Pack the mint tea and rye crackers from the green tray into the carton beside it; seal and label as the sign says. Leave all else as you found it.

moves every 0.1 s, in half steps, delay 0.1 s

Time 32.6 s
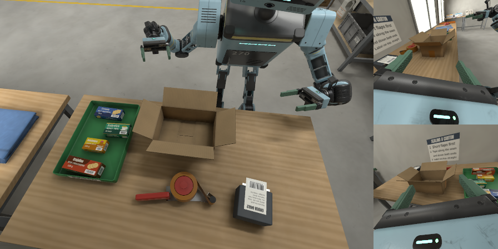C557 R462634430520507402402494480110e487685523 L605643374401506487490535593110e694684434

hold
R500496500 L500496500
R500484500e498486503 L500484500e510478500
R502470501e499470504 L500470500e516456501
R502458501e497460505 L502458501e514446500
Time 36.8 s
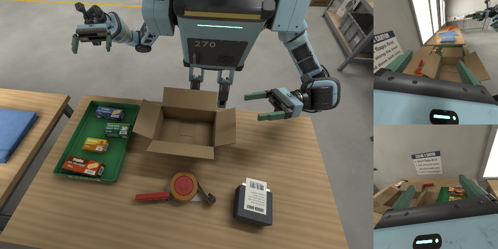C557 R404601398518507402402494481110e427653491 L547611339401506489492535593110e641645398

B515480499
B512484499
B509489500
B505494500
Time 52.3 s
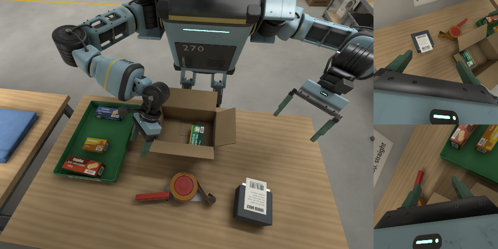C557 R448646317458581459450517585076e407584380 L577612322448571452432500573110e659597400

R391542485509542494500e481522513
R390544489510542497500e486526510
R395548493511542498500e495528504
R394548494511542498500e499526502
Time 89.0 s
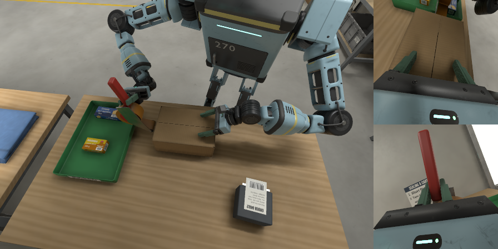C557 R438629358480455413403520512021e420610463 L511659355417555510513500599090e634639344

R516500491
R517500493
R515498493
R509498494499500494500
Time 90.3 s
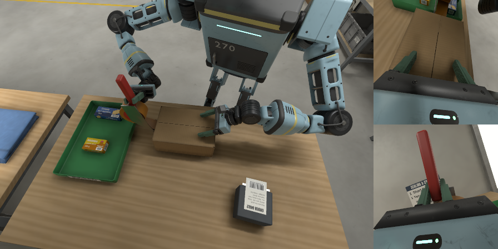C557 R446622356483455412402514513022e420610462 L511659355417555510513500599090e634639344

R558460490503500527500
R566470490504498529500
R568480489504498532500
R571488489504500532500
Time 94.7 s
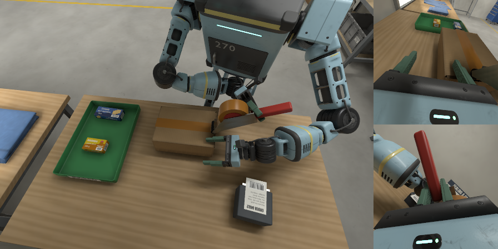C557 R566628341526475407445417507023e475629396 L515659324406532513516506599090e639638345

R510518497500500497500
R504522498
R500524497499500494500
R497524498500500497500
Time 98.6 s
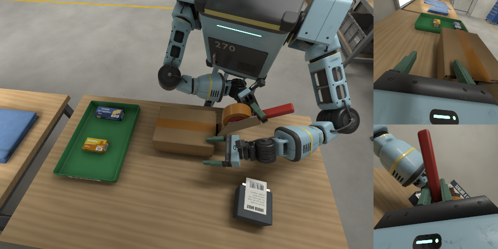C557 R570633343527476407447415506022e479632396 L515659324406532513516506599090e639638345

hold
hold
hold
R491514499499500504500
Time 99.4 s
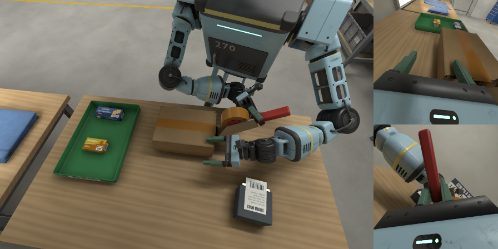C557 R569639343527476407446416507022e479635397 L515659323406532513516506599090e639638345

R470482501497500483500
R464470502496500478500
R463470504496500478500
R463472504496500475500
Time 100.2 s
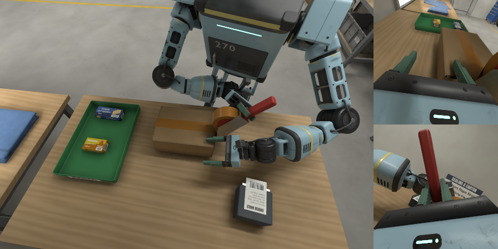C557 R555631344515463408420442510022e471637402 L515659323406532513516506599090e639638345

R522470496e521496488 L502514501
R538458495e529490479 L513494499
R533446494e526484477 L521470498
R521452498e514482483 L521452495
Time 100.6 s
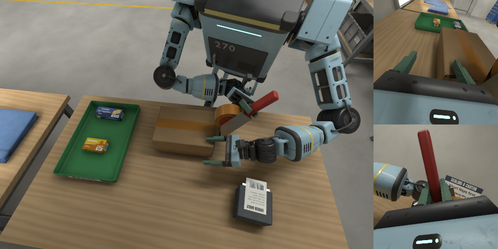C557 R560623343513462408417445511022e476635399 L517657323407533513516506598090e642635344

R507466500e504486491 L517458500
R500480500e499492494 L510476500
R500494500e500496497
L500500500
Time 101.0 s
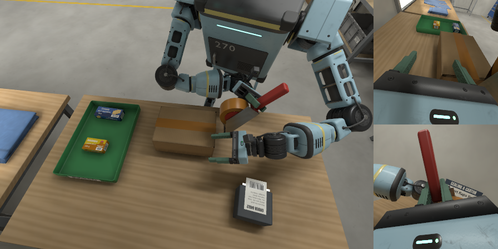C557 R561617343513462408417445511021e477634398 L520650323407534513516508598090e644632343

hold
hold
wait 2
R502498501
hold
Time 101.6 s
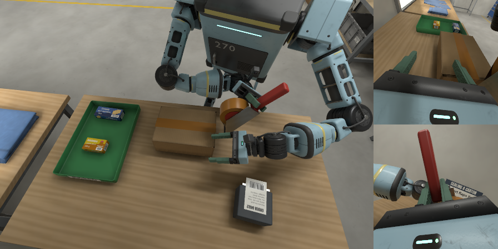C557 R561617343513462409417445511021e477634398 L520650323407534513516508598090e644632343

hold
hold
B500499504
B501498516
B503495532
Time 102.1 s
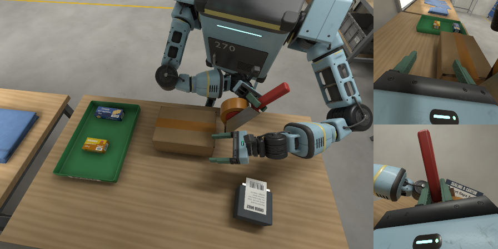C557 R563616344515462409417445509021e477634396 L522650322407534511515508599090e646632344

B504493547
B505491559
B505491566
R500500500500500503500 B505490568
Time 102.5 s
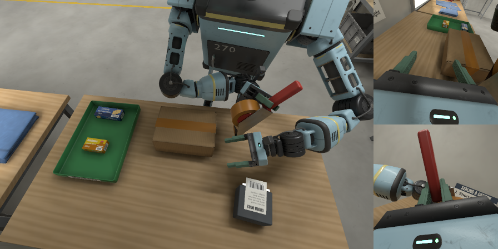C557 R577616344530462413416445495021e484634382 L540650317406534495498508600090e658632359

B505491565
B505492557
R500498500 B504494544
B502495530
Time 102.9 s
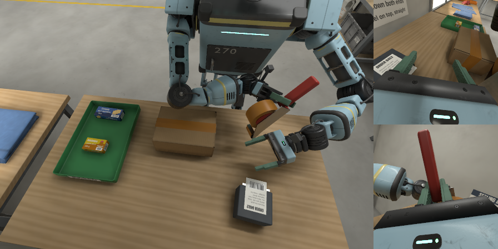C557 R590617347544462418419445482021e491634371 L558650314408534480482508598090e667632373

B501498513
hold
hold
hold
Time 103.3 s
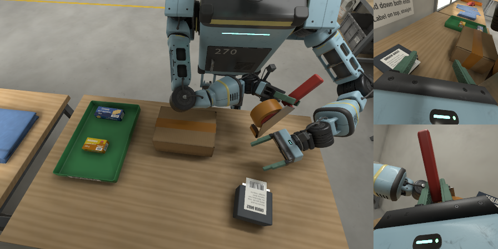C557 R593617348547462420419445479021e494634367 L562650314409534477478508597090e670632379

hold
R475486490503506495500 L500500500504498508460
R447476478509514487500 L503502500509496516460
R419470463515520479500 L503506500516492526460
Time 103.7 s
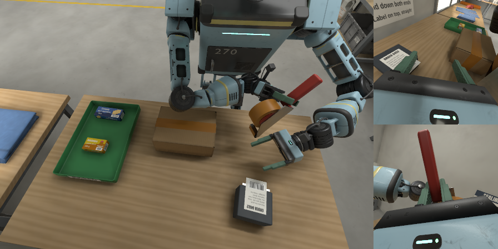C557 R587614346541463417416449481021e491634367 L562650314407529477477504597074e669634380

R400468452518526471500e457510509 L503506500521490532460
R390476440518532467500e459512510 L504506498525488537467
R386486433521534466500e461514514 L506504495530484541500
R388500427522534464500e464516516 L507504493532482537500
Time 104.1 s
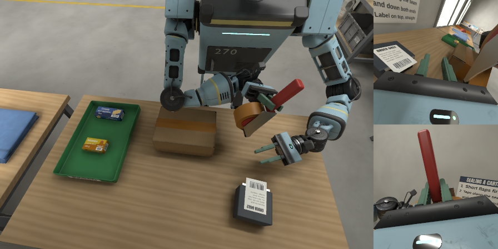C557 R567610335517469407405470492021e484636369 L563651313404511473471482594026e667642386

R392512424522536464500e471516517 L506500492534480536500
R393526423522536464500e477518518 L504502491535478534500
R397536423522534464500e481516516 L504502491537476531500
R402544424524534466500e490516515 L505500489537476528500
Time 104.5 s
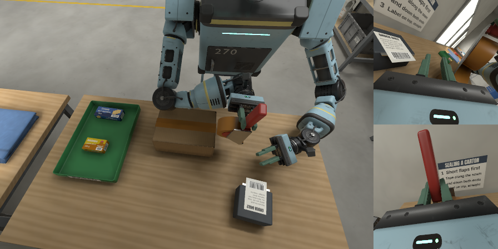C557 R543613319486485402401497515021e477640373 L565652311409495459467450580026e663651394

R405550424525536464500e496514512 L505500489538474526500
R408558429527536465500 L505500489537472524500
R410564430528534463500 L504500491538470522500
R414570435528534463500 L502500490538468522500
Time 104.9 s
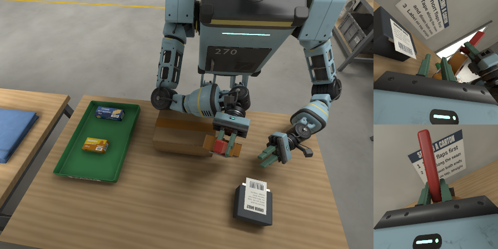C557 R520627301457514411413519545021e475644376 L566652308422493437466421551026e663654399

R416574439528536463500 L502500490538466519500
R419576446530536465500 L503504492537466516500
R422574451530534465500 L505506493537466516500
R425574460532534464500 L502506497536464515500
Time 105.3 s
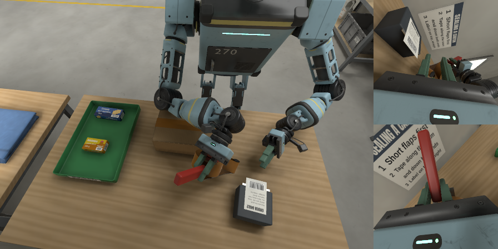C557 R502643288443544431435527571021e479644376 L567653307441504420470406517026e663652396

R425574467532534464500 L501508498534462514500
R428574477533536467500 L500512500534462514500
R431572484533536467500 L499514502534462514500
R433566495535536468500 L498514506531466512500
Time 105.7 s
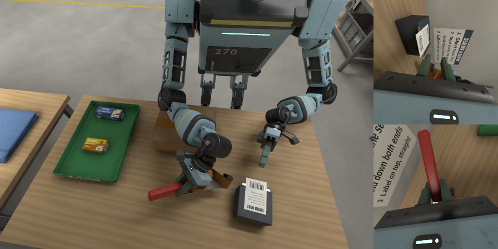C557 R487658283442569457460522589021e482641373 L567655307460519410479403489026e656656395

R437562503535534471500 L499516509525472510500
R444560510531530473500 L500514507519478508500
R456560513525526478500 L499508504514486505500
R476566510516516487500 L500504503506494502500
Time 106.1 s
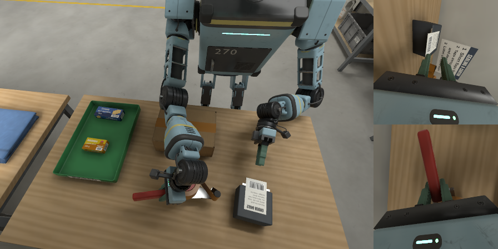C557 R474673284451586489486505599021e485632366 L567658308476533409491406468026e645662396

R495568504
R502556501
R500536500
R500518500
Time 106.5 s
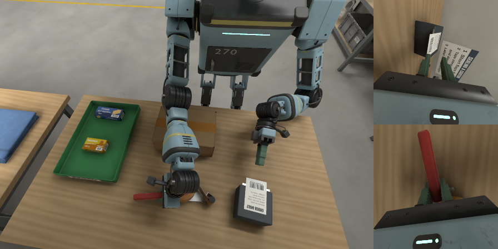C557 R472686284455589495491501600022e489627363 L567658308477534409492406467026e644662396

hold
hold
hold
R500498500499500502500
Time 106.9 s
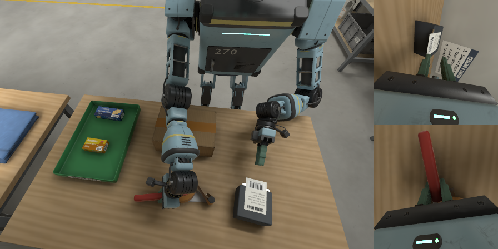C557 R472687284455589495491501600022e489627363 L567658308477534409492406467026e644662396

hold
hold
hold
R500498500500500500522 L500514493492498501500
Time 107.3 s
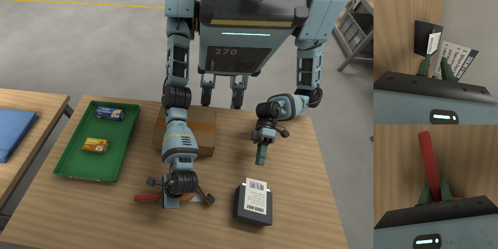C557 R472687285455589495491501600021e488627363 L567658308477534409492406467026e644662396

R500500500 L500528486482498505500
L500542483475500507500
R501498498 L499548477470500508500
R509482501502500501500 L493540468477500506500
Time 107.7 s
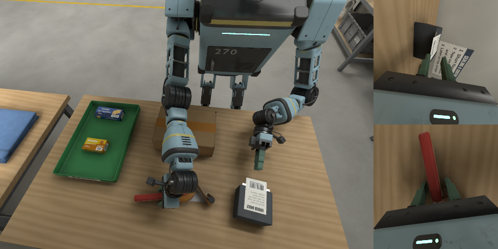C557 R472687284455589495491501600044e489627363 L567666304477517404496401484026e641666403

R519464504 L491522460488500504500
R527448504502500501500 L491506457494500501500
R531440505 L494502464
R528448502 L496500478
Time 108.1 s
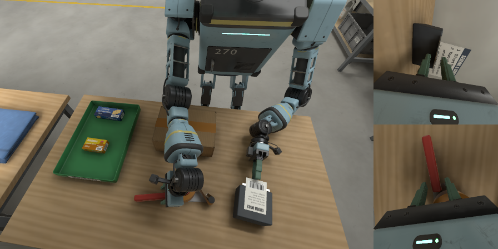C557 R477677285455589495491500600044e489628364 L565669296477510403497401490026e636667401

R518466503
R509484501
R503494500
hold
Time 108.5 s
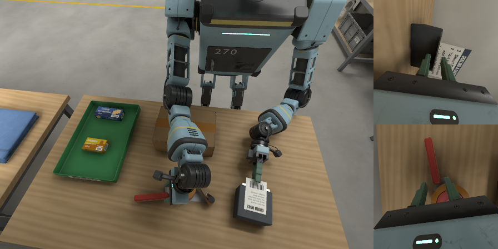C557 R480672286455589496491500600044e489627363 L565670295477510403497401490026e635667400

hold
R500486500 L500498500500500500474
R500474500
R500480500
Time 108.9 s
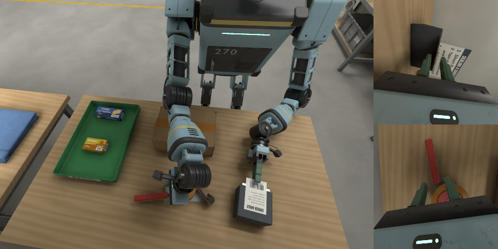C557 R480670285455589495491500600044e489627363 L565669295477510403497401490016e635667400

hold
hold
L500504503
R500500500 L503494519
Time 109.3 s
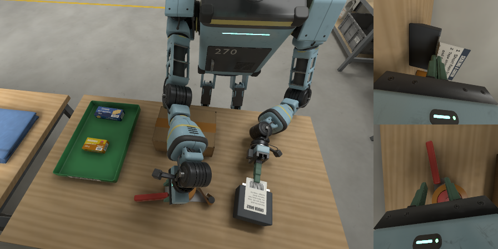C557 R480668285455589496491500600044e489626363 L565669295477510403498400491000e635667400

L509480536
L510452538
L507434532e529488493
L505436521
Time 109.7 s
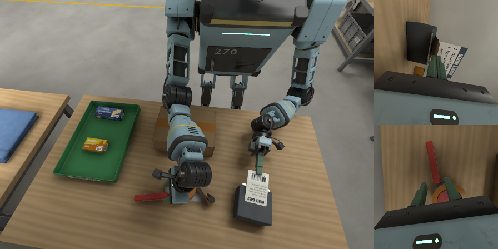C557 R480668285455589496491500600044e489626363 L566660302477510403497401490000e641666402

L504454512
L501476506
hold
hold
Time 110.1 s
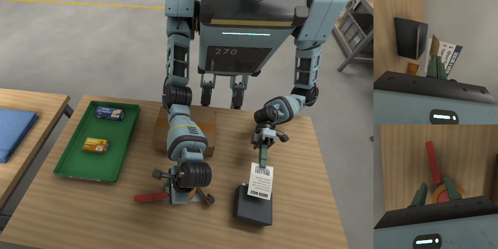C557 R480668285455589496491500600044e489626363 L567653304477511403497401490000e642665400

hold
B499499501
B497496505
L499500502 B493492510
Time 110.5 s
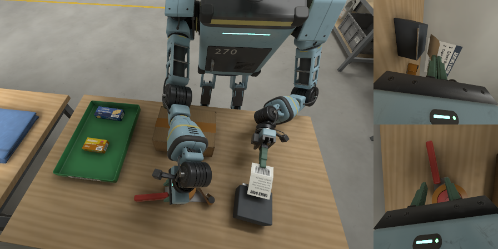C557 R480668285454589495490500600044e489626363 L567653304477511403498401490000e642665401

B489487516
B486482522
B483479526
B480475530
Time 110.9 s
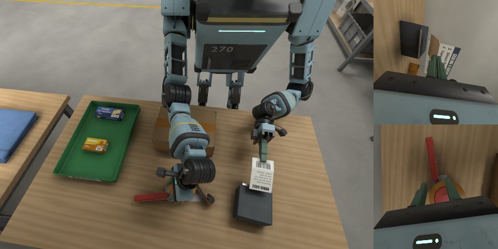C557 R483668287455589493485500599044e488626365 L569653311482510402498401490000e639665409

B477472535
B476469538
B474466542
B472465544
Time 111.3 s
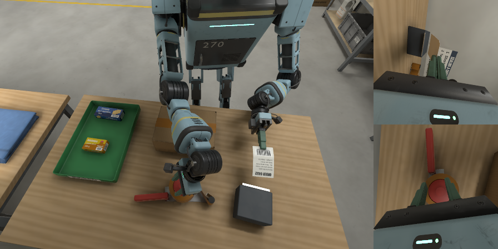C557 R490668292456589487473500596044e485626369 L572653326495510401499401490000e629665434

B471463545
B470462547
B470461548
B470461548
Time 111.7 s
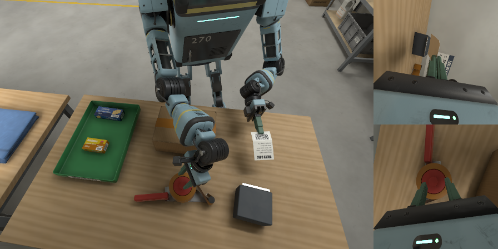C557 R497668298458589481459500591044e481626374 L573653343509511401501401490000e614665458

B471462546
B471463545
B472464544
B474467541
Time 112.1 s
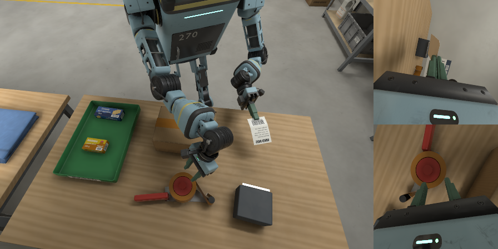C557 R502668304461589476448500586044e477626377 L572653358521511403502401490000e601665475

B476470537
B478473534
B481476530
B484479525
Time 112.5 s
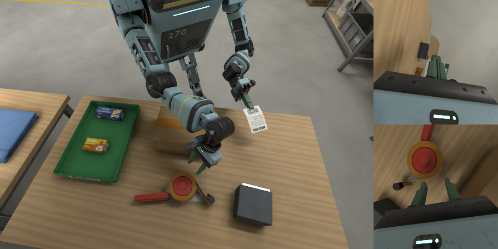C557 R506668310464589472439500579044e473626380 L570653372532510406503401490000e584665491

B487484519
B490489515
B494493510
hold
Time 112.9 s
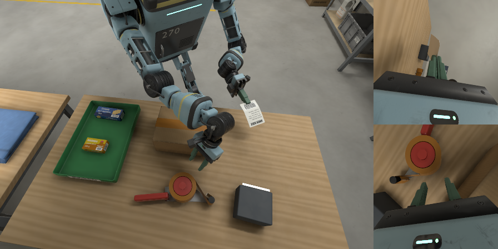C557 R508668313466589470435500576044e470626381 L568653379537510408504401490000e574665500

hold
hold
hold
hold
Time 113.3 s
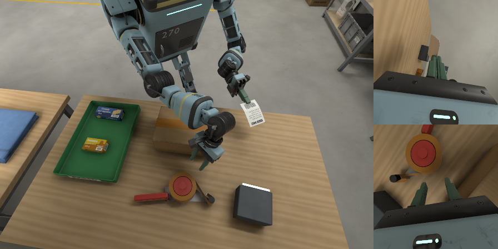C557 R508668313466589470435500576044e470626381 L568653378537511408504401490000e574665500

hold
hold
R493490495494492498480 L474494492498506506500
R485480490486484495500 L444486485495512511500
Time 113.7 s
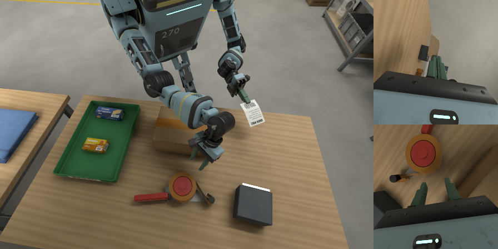C557 R508668313466589469434501575043e470626381 L568653378537511408504401490000e573665500

R476468486479474495500 L421464494488512511500
R473460483472466495500 L411444509483512510500
R471454485467462494500 L399442515487514505500
R473452486465458498500 L392454512492516501500
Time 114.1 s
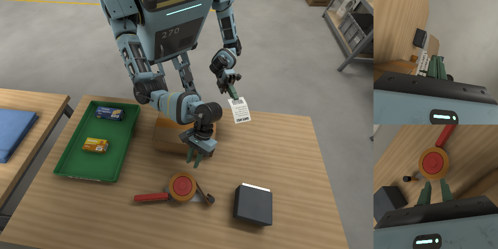C557 R502659309481581444418518554024e452640381 L547643378526504403512401499000e565668497

R476452488463456501500 L385486500501518498500e462508474
R480454493463456504500 L384520487508520496500e467504467
R484458501465454508500 L386536474510524492500
R488462506466454510500 L389534464511526491500
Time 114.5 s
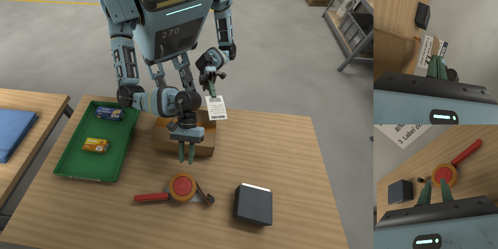C557 R497649308502562422405526518024e432645381 L522644376511507401508400494000e557669490

R491466513468454514500 L393520454509528491500
R492468519471454517500 L400506447504528491500
R498474528477452518500 L424498455502524494500
R499480536481452521500 L449494469501516496500
